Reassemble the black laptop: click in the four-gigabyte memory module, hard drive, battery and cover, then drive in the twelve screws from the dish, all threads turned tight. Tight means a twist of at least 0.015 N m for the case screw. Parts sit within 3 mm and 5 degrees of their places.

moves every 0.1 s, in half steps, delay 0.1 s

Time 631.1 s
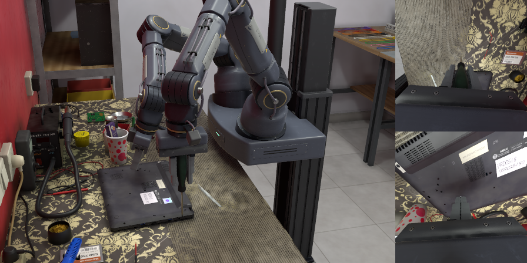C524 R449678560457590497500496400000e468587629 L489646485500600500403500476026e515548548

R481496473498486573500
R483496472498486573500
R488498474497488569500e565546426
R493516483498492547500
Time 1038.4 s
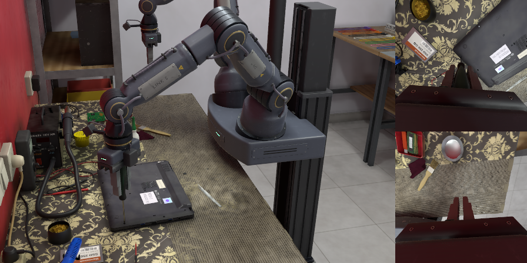C524 R452636704500600500477500597007e520538704 L450663503500600500533500594026e513564527

L502498500500388500500
L502498500500390500500
L502498500500388500500
L502498498500390500500
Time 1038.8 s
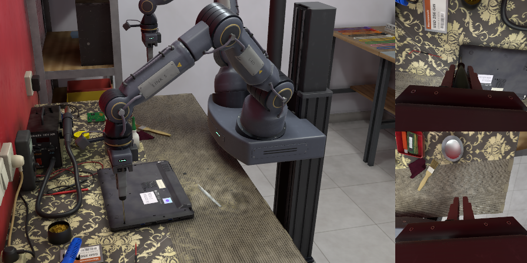C524 R452636704500600500477500597007e520538704 L450663502500600500452500588026e510562531

L502498500500390500500
L504498499500390500500
L504498499500388500500
L504498499500386500500
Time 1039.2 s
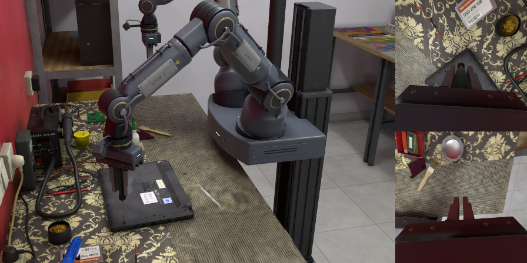C524 R452636704500600500477500597007e520538704 L451663502500600500403500524026e507561536

L504498501500390500500
L504498501500390500500
L502498502500390500500
L502500502500388500500
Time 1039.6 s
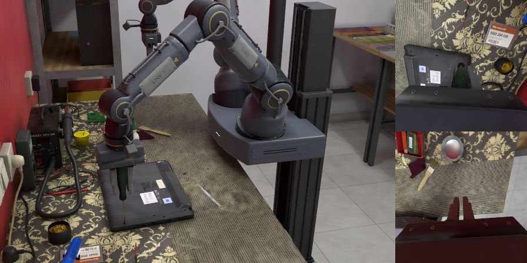C524 R452636704500600500477500597007e520538704 L451662502500600500417500445026e503560542

L504500501498388500500
L504498501498388500500
L503498504500386500500e482504523
L503498504500396500500
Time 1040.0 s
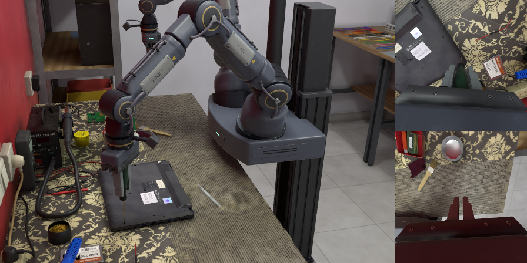C524 R452636704500600500477500597007e520538704 L451663502500600500475500403026e500560546

L502502502500436500500
L500506502500478500500
L502510500
L502510498500508500500
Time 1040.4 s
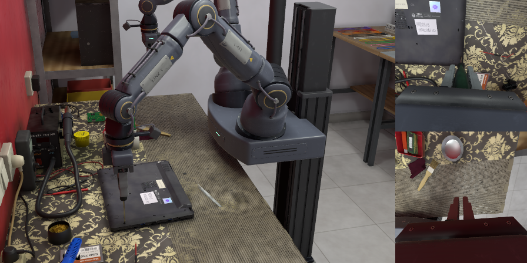C524 R452636704500600500477500597007e520538704 L451663503500600500525500403026e497561549

L502510498500546500500
L502510498500588500500
L502510498500608500500
L502512498500614500500
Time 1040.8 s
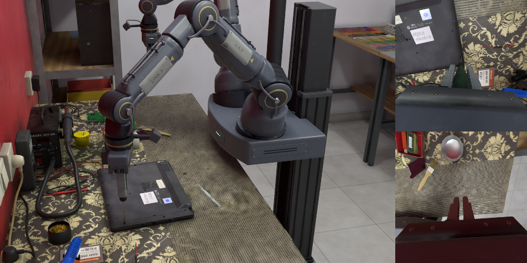C524 R452637704500600500477500597007e520538704 L451663502500600500493500400026e498561547

L502512498500616500500
L502512498500614502500
L502512498500614502500
L502512498500616500500
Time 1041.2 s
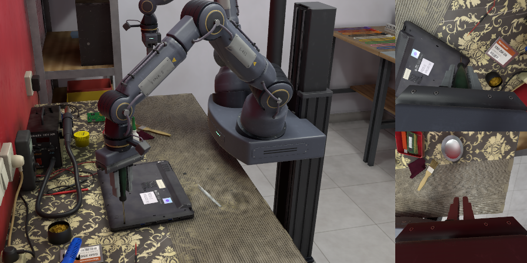C524 R452637704500600500477500597007e519538704 L451663502500600500415500447026e504561540

L500510500500612500500
L502510500500614500500
L502510500500614500500
L502510500502616500500
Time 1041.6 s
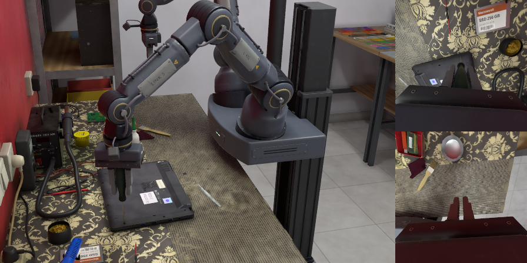C524 R452637704500600500477500597007e519538704 L450663502500600500404500527026e507562535

L502510500502614500500
L502510502500614500500
L502510502500612502500
L504510501500614500500
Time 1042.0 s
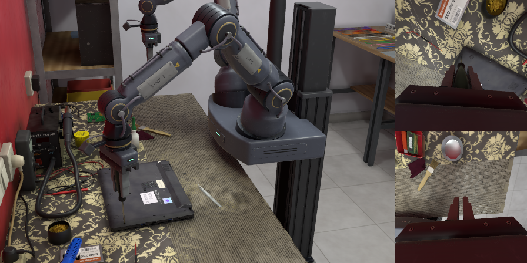C524 R452636704500600500477500597007e520538704 L450663502500600500454500589026e510563530

L504510501500616500500
L505510503500614500500
L505510503500616500500
L504510501500614500500e515518471
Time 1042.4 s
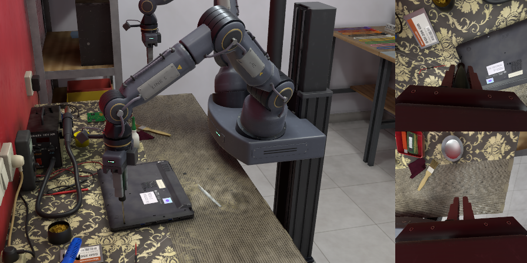C524 R452636704500600500477500597007e519538704 L450663503500600500535500594026e514565526

L506512501502616500500
L506512501502616500500
L506512501500616500500
L506512501500614500500
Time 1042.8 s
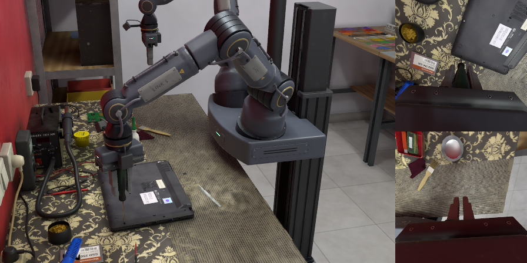C524 R452636704500600500477500597007e519538704 L450663503500600500593500536026e517568521

L506512499500614500500
L506512499500616500500
L506512499500614500500
L506512499500606500500
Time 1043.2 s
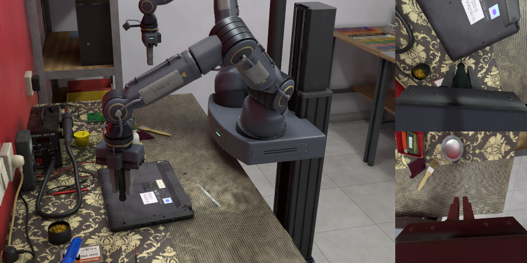C524 R452636704500600500477500597007e519538704 L451663503500600500590500456026e520570517

L506512499502570500500
L504512499502528500500
L504512499
hold
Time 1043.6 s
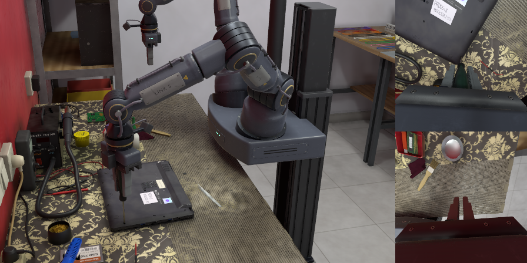C524 R452636704500600500477500597007e520538704 L451663503500600500565500424026e521571516

L504510499
L504500499
L504488501500496500500
L509474503500468500500
L513466504498436500500
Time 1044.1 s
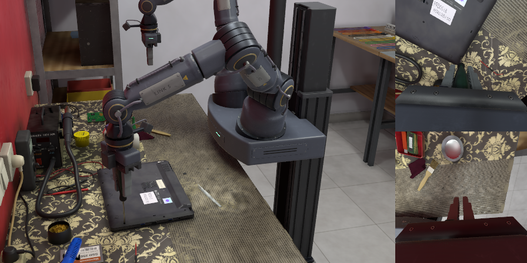C524 R452636703500600500477500597007e520538704 L451662503500600501568500427026e522570516

L515474506498412500500
L515486508500396500500
L517492507500390500500
L517494505500388500500e503482516
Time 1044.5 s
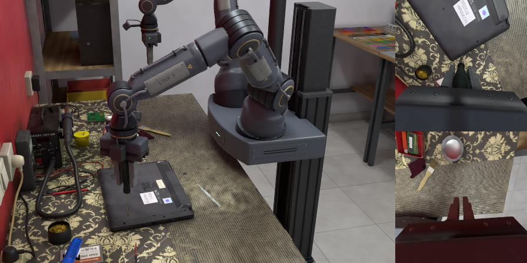C524 R452636704500600500477500597007e520538704 L454658504500600500599500488026e523563521

L519494507500390500500
L519496505500388500500
L517498505500390500500
L517500505500386500500
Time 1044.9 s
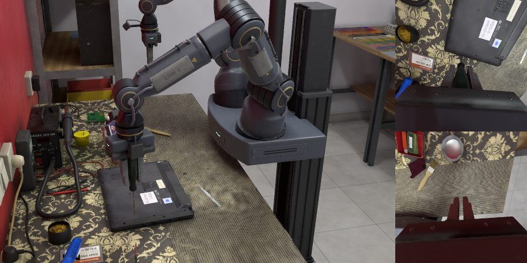C524 R452636704500600500477500597007e520538704 L458657505500600500576500565026e523559525

L519498505500388500500
L519498505500388500500
L519498505500390500500
L519498505500388500500
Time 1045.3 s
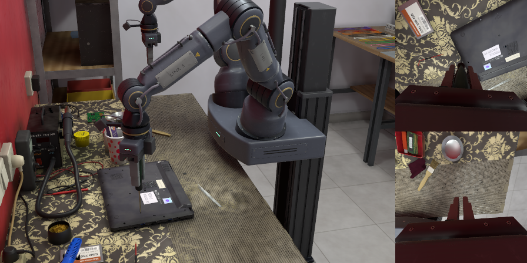C524 R452636704500600500477500597007e520538704 L462657506500600500503500600026e523555530

L519498505500388500500
L521498503500388500500
L521500505500388500500
L521500505500386500500
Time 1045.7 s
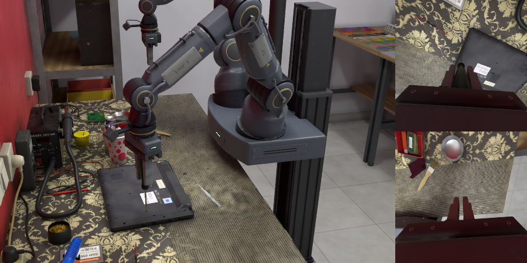C524 R452636704500600500477500597007e520538704 L466657507500600500428500569026e522552535

L521498507500386500500
L521498505500386500500
L521498505500390500500
L521500505500390500500e501490516
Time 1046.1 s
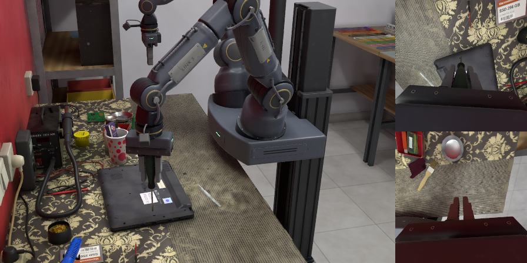C524 R452636704500600500477500597007e520538704 L470657508500600500400500491026e522549540

L521500507500390500500
L523498506500386500500
L522498509498386500500
L519498507498390500500
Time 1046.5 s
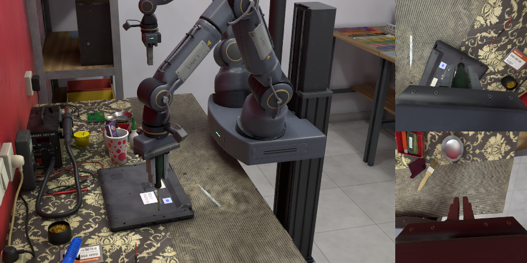C524 R452636704500600500477500597007e520538704 L474657509500600500439500420026e522547545

L519500507500396500500
L517500507500408500500
L511498504500444500500
L504498501500482500500
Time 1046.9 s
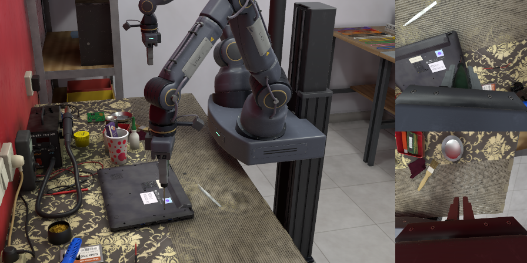C524 R452636704500600500477500597007e520538704 L478658510500600500501500400026e521546548

hold
L502498500500500500500
hold
hold
hold
L502500502
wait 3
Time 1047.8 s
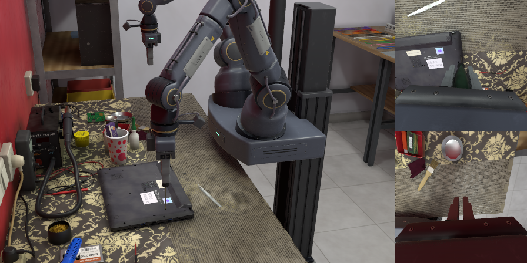C524 R452636704500600500477500597007e520538704 L478658510500600500510500400026e520545549

L498510500500496500500
L496520501500494500500
L498522500500492500500
L500516500500492500500
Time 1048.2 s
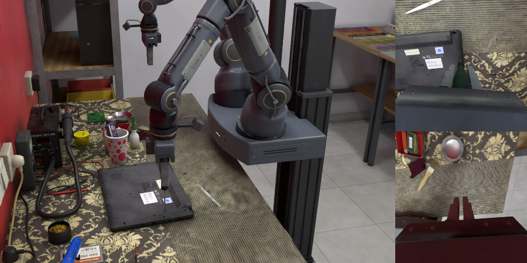C524 R452636704500600500477500597007e520538704 L477661510500600500513500401026e517547548

L502512500
L502510500500506500500
L500506500500546500500
L500504500500588500500
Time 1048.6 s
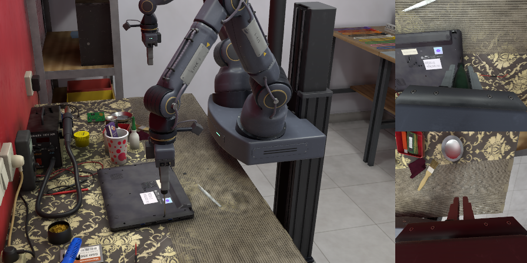C524 R452636704500600500477500597007e520538704 L477663510501600500501500400026e517548547

L500504498500608502500
L502504498502612502500
L500504500502612502500
L500504500502612500500e521506470
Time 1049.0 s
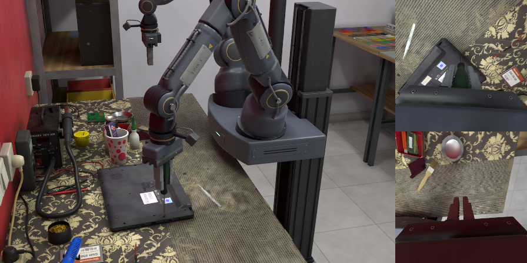C524 R452637704500600500477500597007e520538704 L477663510500600500428500430026e521548542

L500504502500612500500
L502504502502612500500
L502504502502614500500
L502504502502614500500
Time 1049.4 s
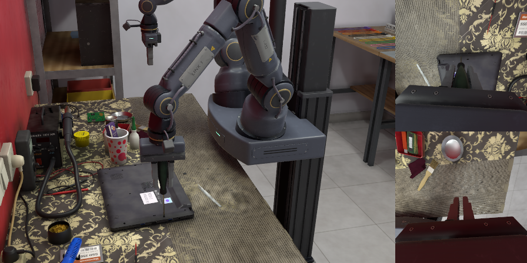C524 R452636704500600500477500597007e520538704 L476663510500600500400500505026e525549537

L503504504502614500500
L503504504502614500500
L503504504500612498500
L503504504500612498500
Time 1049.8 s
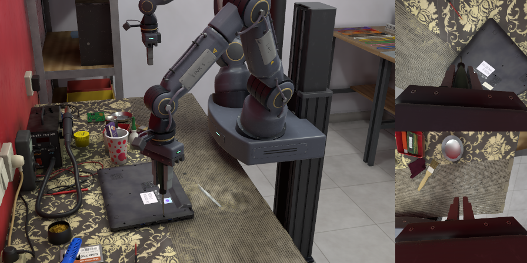C524 R452636704500600500477500597007e520538704 L476663510500600500437500578026e528550533

L504504501502614498500
L504504501502612500500
L506504501500614500500
L505506503500614500500
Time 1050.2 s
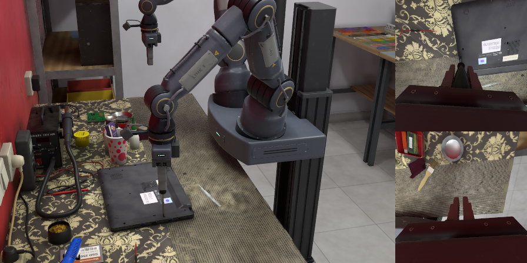C524 R452636704500600500477500597007e520538704 L476663511499600500516500599026e531552530

L504506501500612498500
L504506501500612498500
L506504501500612500500e516514477
L506504499500614500500
